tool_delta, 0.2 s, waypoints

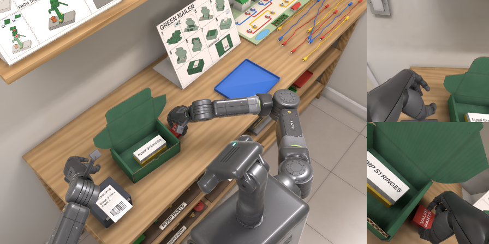R -2 1179 830, 1 100 0, -76 0 66, 25, tips 15 19 124, 15 74 126, 7 44 64, -10 41 57, -22 41 52. L -275 1015 577, 30 76 57, 89 0 -46, 18, tips 15 -24 124, 15 -70 125, 6 -43 74, -10 -40 66, -21 -39 60. Base. Camera 2018, 1 81 59, 100 -2 0

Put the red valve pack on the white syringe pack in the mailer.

R505492448500501499485t501512498i501488498m500501499r500500500l500500499 L500500500500500500499t500501500i500500500m501500500r500501500l500500500 B500500500
